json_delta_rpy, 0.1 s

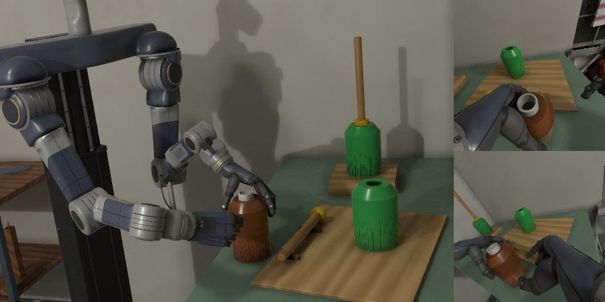R 513 -10 941, -48 71 -52, 83 55 0, 30, tips 15 16 125, 15 78 125, 6 44 74, -10 40 66, -21 39 60. L 468 116 915, 29 -35 -89, -76 -65 1, 96, tips 15 13 121, 22 -108 123, 5 -101 126, -13 -98 122, -27 -97 106. Base. Camera 1451 -879 1491, -69 67 -28, 71 69 -11

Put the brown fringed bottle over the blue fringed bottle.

{"left": {"rotation": {"roll": 0.0, "pitch": 0.1, "yaw": 0.4}, "thumb": {"thumb_x": 0.6, "thumb_y": 6.1, "thumb_z": -2.7}, "index": {"index_x": -0.5, "index_y": -4.4, "index_z": -3.5}, "middle": {"middle_x": 0.0, "middle_y": -9.4, "middle_z": -5.9}, "ring": {"ring_x": 0.0, "ring_y": -9.9, "ring_z": -4.5}, "little": {"little_x": -0.9, "little_y": -9.5, "little_z": -7.2}}}
